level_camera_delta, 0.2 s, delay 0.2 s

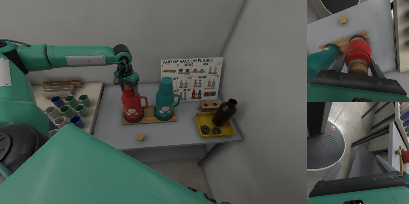R 130 743 43, -68 68 29, -44 -69 58, 110. L -129 499 496, 1 100 -1, -92 1 40, 73. Base. Head 27 50. Camera 737, 0 77 64, 100 0 0

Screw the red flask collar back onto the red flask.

R500500500500500500500 L501500499501500500519 B500500500
